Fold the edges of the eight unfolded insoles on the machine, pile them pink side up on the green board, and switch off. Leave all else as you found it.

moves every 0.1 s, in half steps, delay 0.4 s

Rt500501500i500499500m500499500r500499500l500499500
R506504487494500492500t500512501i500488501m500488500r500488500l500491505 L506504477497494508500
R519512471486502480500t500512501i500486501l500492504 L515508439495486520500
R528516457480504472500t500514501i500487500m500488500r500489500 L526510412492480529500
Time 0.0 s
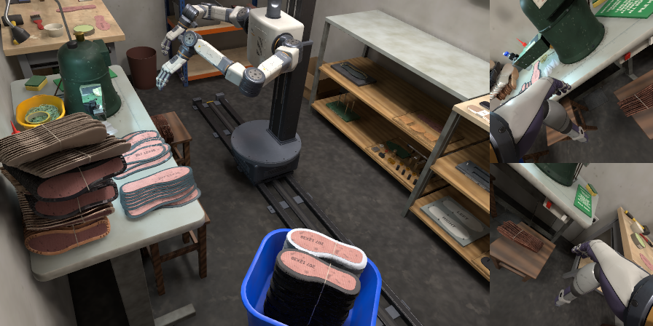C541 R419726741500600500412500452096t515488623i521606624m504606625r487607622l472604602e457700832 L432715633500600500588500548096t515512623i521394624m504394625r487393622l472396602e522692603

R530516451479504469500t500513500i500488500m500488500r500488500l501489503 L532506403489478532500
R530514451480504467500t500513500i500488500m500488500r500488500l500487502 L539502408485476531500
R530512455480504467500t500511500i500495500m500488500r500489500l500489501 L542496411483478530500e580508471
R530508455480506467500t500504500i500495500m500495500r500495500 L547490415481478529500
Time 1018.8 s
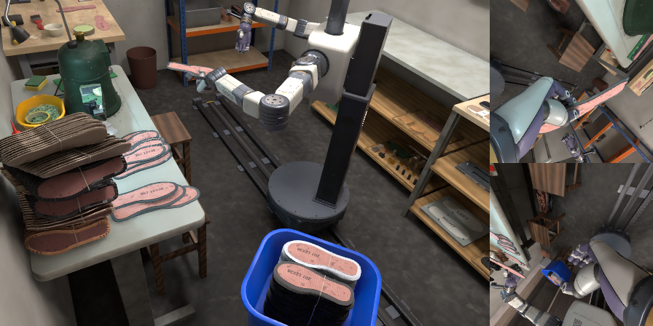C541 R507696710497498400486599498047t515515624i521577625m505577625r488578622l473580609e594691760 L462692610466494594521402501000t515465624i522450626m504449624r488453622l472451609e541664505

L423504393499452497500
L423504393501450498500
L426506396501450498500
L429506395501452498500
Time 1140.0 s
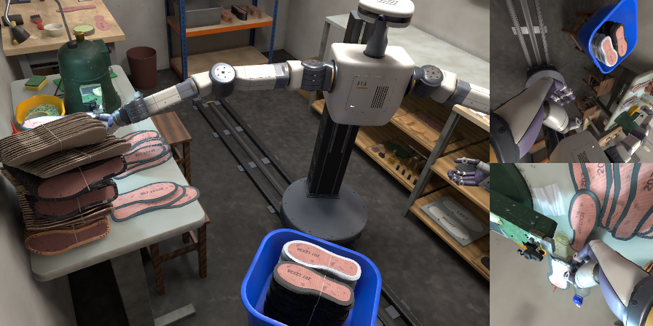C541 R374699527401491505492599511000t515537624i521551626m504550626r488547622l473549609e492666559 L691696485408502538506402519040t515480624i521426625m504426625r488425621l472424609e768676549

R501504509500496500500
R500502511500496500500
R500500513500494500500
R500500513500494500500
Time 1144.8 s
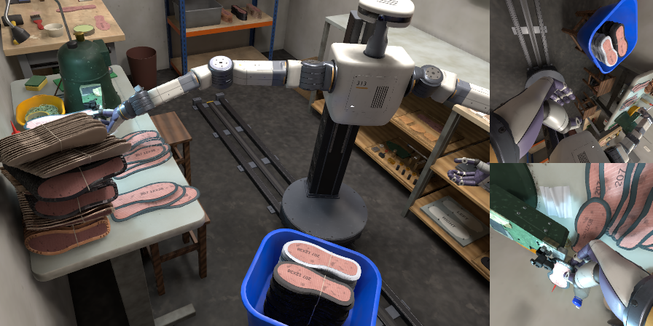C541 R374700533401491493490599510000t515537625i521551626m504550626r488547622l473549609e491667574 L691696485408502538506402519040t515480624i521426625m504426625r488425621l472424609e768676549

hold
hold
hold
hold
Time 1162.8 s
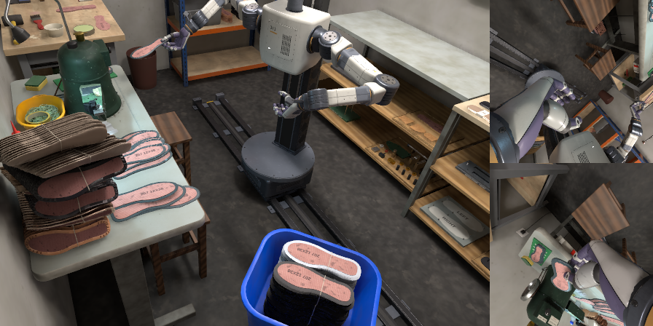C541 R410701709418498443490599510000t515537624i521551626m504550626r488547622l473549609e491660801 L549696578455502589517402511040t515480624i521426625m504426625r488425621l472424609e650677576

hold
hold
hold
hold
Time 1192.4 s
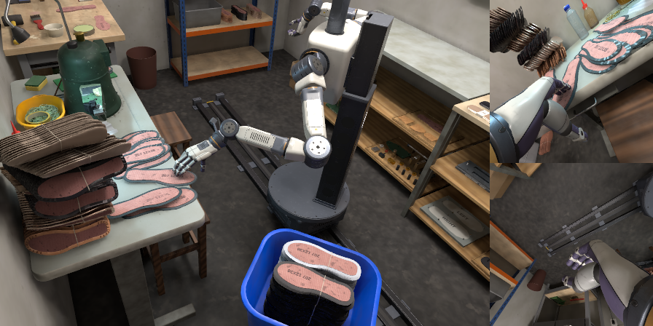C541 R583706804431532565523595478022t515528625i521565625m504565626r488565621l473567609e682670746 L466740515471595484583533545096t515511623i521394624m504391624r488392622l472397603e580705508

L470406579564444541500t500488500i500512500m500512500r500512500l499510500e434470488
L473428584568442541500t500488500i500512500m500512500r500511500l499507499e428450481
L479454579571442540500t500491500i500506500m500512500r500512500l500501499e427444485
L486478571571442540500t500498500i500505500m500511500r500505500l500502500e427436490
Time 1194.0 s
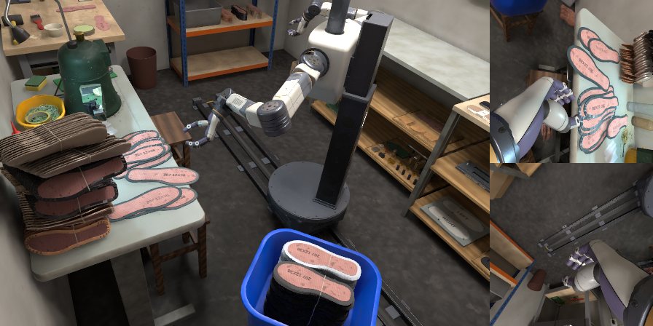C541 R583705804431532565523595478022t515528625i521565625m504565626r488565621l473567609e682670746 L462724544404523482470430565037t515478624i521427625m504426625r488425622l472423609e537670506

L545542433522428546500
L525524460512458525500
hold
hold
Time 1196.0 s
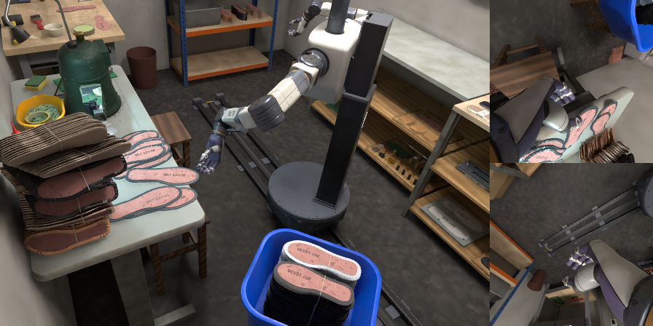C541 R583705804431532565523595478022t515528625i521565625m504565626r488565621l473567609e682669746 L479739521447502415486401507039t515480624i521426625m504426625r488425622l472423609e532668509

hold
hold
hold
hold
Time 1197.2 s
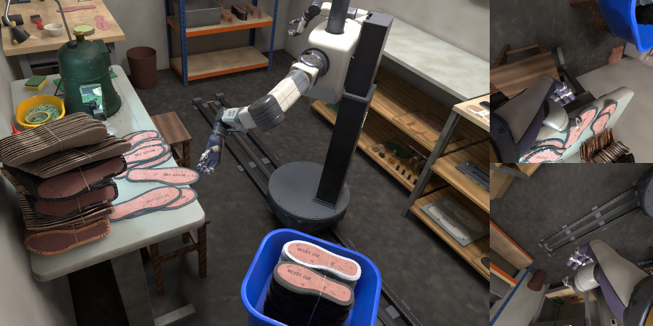C541 R583705804431532565523595478022t515528625i521565625m504565626r488565621l473567609e682669746 L479739521447502415486401507039t515480624i521426625m504426625r488425622l472423609e532668509

L471494450508526501500e582506459
L467492438508528501500i500505500m500505500r500506500l500505500e588498459
L467494442506524500500t500496500i500505500m500505500r500506500l500505500e562488475
L467498455t500496500i500505500m500505500r500506500l500505500
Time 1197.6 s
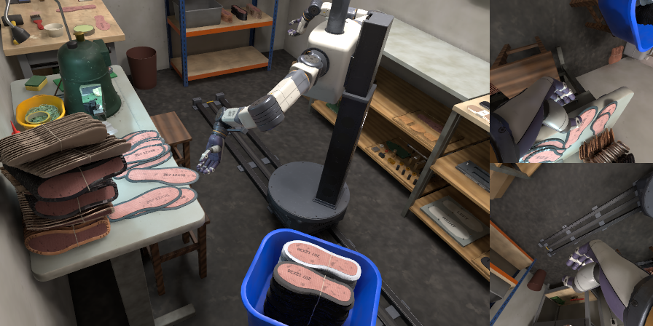C541 R583705804431532565523595478022t515528625i521565625m504565626r488565621l473567609e682669746 L478739521446502416486401507039t515480624i521426625m504426625r488425622l472424609e534668508

L471500467500506500500t500496500i500505500m500505500r500506500l500505500
L483500481t500496500i500505500m500505500r500506500l500505500
L493500491t500496500i500505500m500505500r500506500l500505500
Lt500496500i500505500m500505500r500506500l500505500
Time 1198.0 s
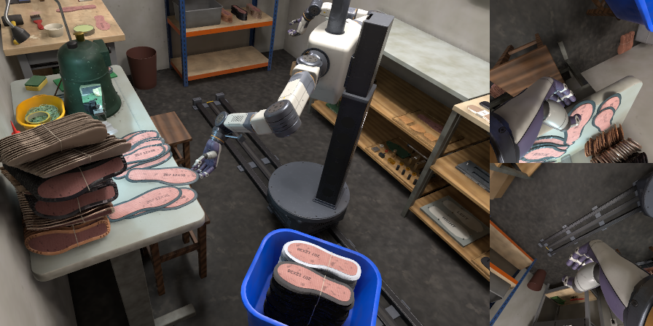C541 R583705804431532565523595478022t515528625i521565625m504565626r488565621l473567609e682669746 L471738510433506426487401504026t515474624i521433625m504433625r488434622l472431609e547667502

Lt500496500i500505500m500505500r500506500l500505500
Lt500495500i500505500m500505500r500506500l500506500
Lt499495500i500506500m500505500r500505499l500506500
Lt499495500i500506500m500505500l501506500
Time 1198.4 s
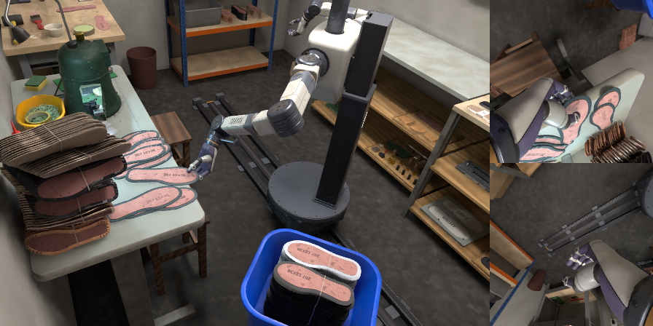C541 R583705804431532565523595478022t515528625i521565625m504565626r488565621l473567609e682669746 L468738507432506427487401504017t515470624i521439625m504439625r488440622l472436609e547667502

Lt500495500i500505500m500505500
Lt500498499i500503499m500500499r500504500l500505500
Lt501492497i500505498m500500499
Lt501487495i500507496m500501498
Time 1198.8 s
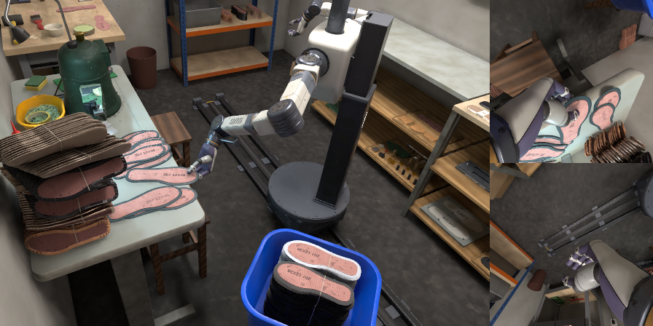C541 R583705804431532565523595478022t515528625i521565625m504565626r488565621l473567609e682669746 L468738507432506427487401504004t515464625i521445626m504446625r488448622l472444609e547667502

Lt502484494i500505497m500502499r500501500
Lt501484495i499507497m500503499r500502499l501501500
Li499509497
L501492503t501487496m500503499
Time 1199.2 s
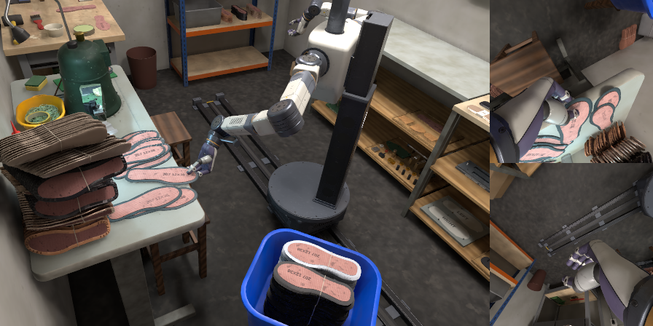C541 R583705804431532565523595478022t515528625i521565625m504565626r488565621l473567609e682669746 L468738507432506427487401504001t515464625i521449626m504448625r488452622l472450610e547667502

L499468510
L495442520
L488424530
L479418537
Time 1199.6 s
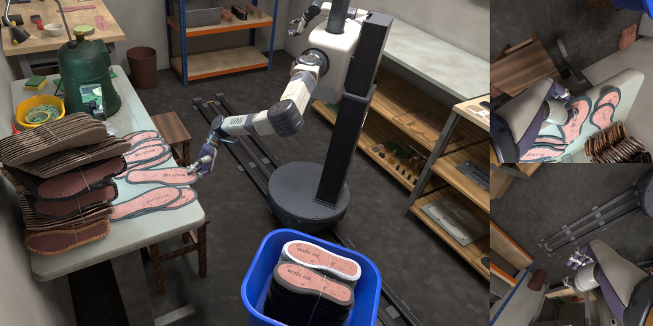C541 R583705804431532565523595478022t515528625i521565625m504565626r488565621l473567609e682669746 L468738507432506427487401504000t515462624i521447626m504449624r487451622l473451610e547667502

L464416543499498502500
L450422546497496501500
L433432547497494501500
L420444548495492502500
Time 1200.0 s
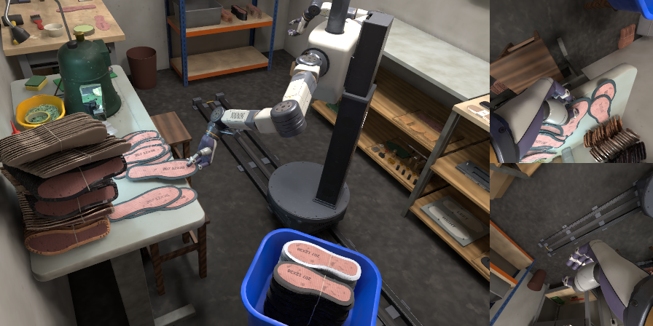C541 R583705804431532565523595478022t515528625i521565625m504565626r488565621l473567609e682669746 L466726511431506427487401504000t515463625i522448626m504449624r487451622l473451609e549667502

L410454545495488502500
L404458545495488502500
L399458545495488502500
L401460546494488504500e407482580
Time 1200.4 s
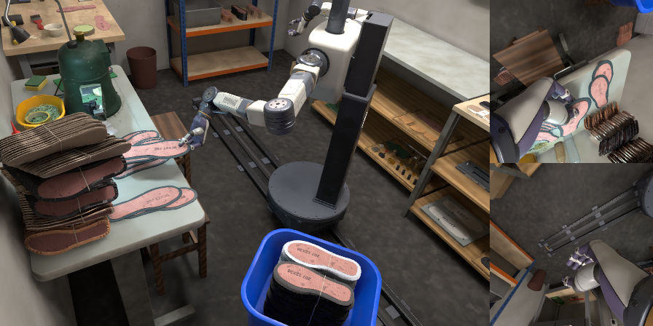C541 R583705804431532565523595478022t515528625i521565625m504565626r488565621l473567609e682669746 L456711520434505425487401505000t515463625i522448626m504449624r487451622l473451609e536666507

L401460546494488504500e410476587
L414464540495490502500t500485495r501503499e425478582
L447478524497494501500e457492551
hold
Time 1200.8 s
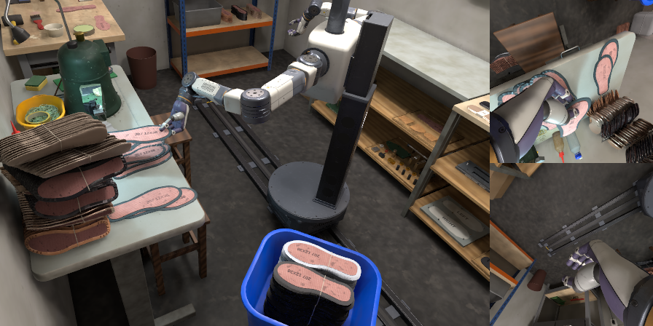C541 R583705804431532565523595478022t515528625i521565625m504565626r488565621l473567609e682669746 L437703529440502420488401507000t515463625i522448626m504449624r487451622l473451609e516664520

L501500498
hold
hold
hold
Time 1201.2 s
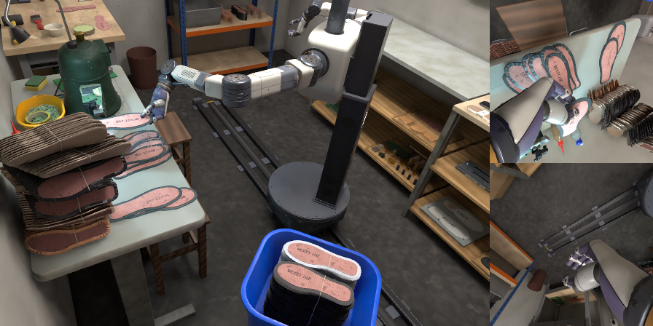C541 R583706804431532565523595478022t515528625i521565625m504565626r488565621l473567609e682670746 L423697536445499416489401509000t515463625i522448626m504449624r488452622l473451609e506661531

hold
hold
hold
hold
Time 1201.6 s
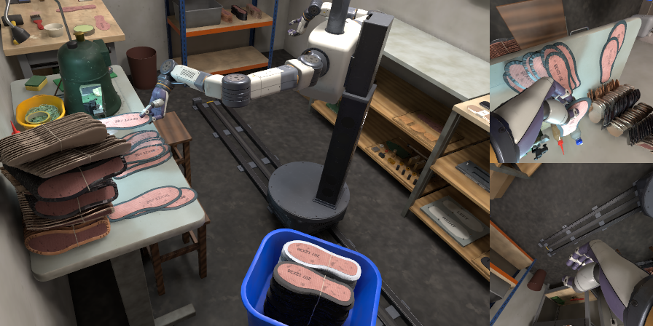C541 R583705804431532565523595478022t515528625i521565625m504565626r488565621l473567609e682669746 L423697536445499416489401509000t515463625i522448626m504449624r488452622l473451609e506661531

hold
hold
L497500501
L480502504496508505500
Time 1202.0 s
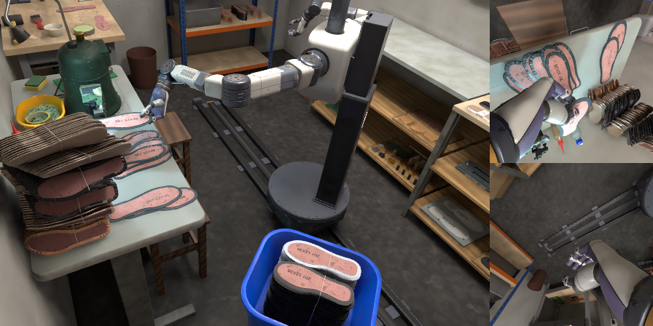C541 R583705804431532565523595478022t515528625i521565625m504565626r488565621l473567609e682669746 L423697535445499416489401509000t515463625i522448626m504449624r488452622l473451609e506661531

L461504508493514508500
L450506510490518509500
L451506513491518507500
L467504516494512504500
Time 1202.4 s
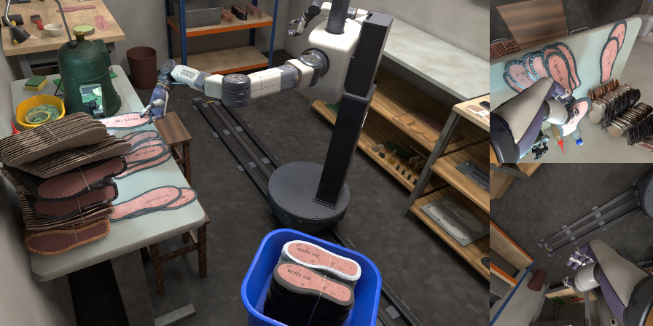C541 R583705804431532565523595478022t515528625i521565625m504565626r488565621l473567609e682669746 L423697536445498417489401509000t515463625i522448626m504449624r488452622l473451609e506661532

L485502520
L496506518
L499510508
L498510506
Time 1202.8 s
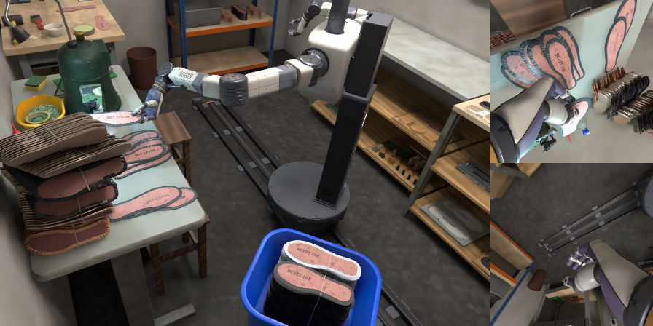C541 R583705804431532565523595478022t515528625i521565625m504565626r488565621l473567609e682669746 L414698538437491423496401515000t515463625i522448626m504449624r488452622l473451609e504662534

L498506506
L499502510
L499500510
L498500512
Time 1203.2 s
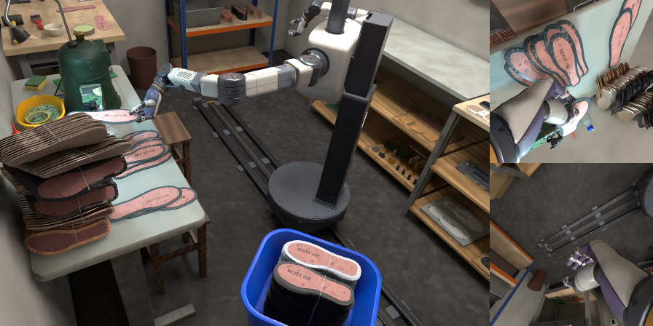C541 R583705804431532565523595478022t515528625i521565625m504565626r488565621l473567609e682669746 L412699541435490424497401516000t515463625i522448626m504449624r488452622l473451609e502663537

L497500509
L497500509
L499500510
L498500512500502500500
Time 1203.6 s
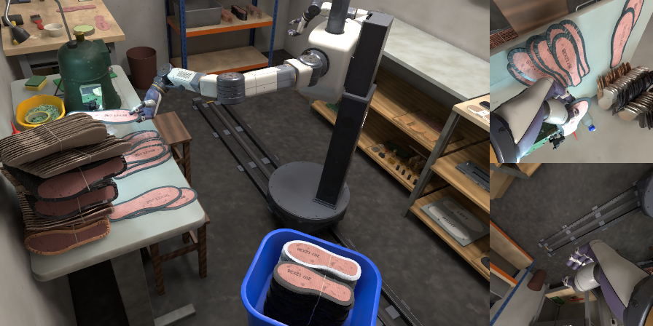C541 R583705804431532565523595478022t515528625i521565625m504565626r488565621l473567609e682669746 L411700543435490425497401516000t515463625i522448626m504449624r488452622l473451609e502663538

L498500512500504500500
L505500510
L514500507
L520500505
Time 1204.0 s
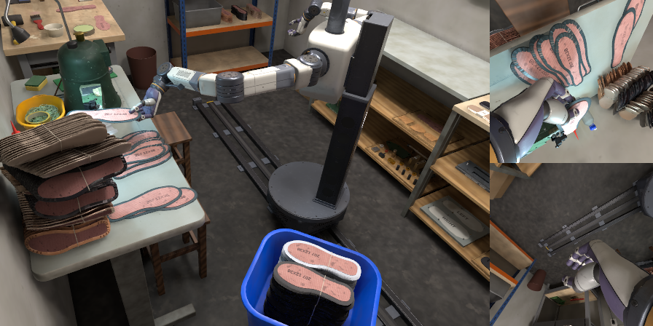C541 R583705804431532565523595478022t515528625i521565625m504565626r488565621l473567609e682669746 L411700544435490424497401516000t515463625i522448626m504449624r488452622l473451609e501663539

L522500503500502500500
L523502502500502500500
L521500501500504500500
L519502500500504500500
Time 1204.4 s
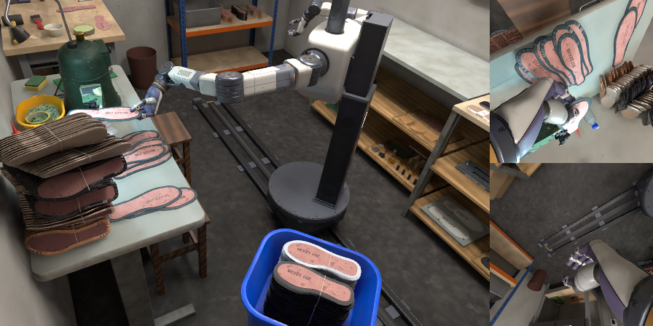C541 R583705804431532565523595478022t515528625i521565625m504565626r488565621l473567609e682669746 L412700546434490426497401516000t515463625i522448626m504449624r488452622l473451609e501663538

L520500498500504500500
L521502495500506500500
L520498492500508500500
L522500486500508500500
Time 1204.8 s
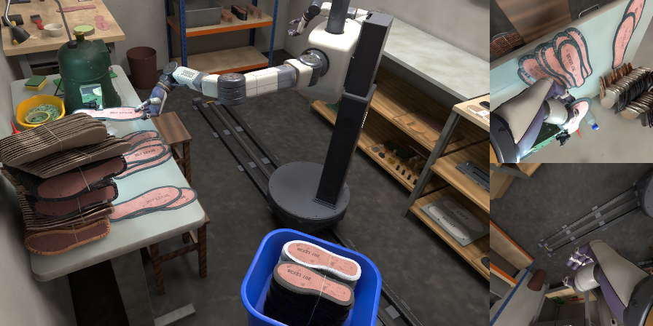C541 R583705804431532565523595478022t515528625i521565625m504565626r488565621l473567609e682669746 L416700547432490427497401516000t515463625i522448626m504449624r488452622l473451609e504663535

L519498483500512500500
L521502478500516500500
L519500471500518500500
L518502462500520500500
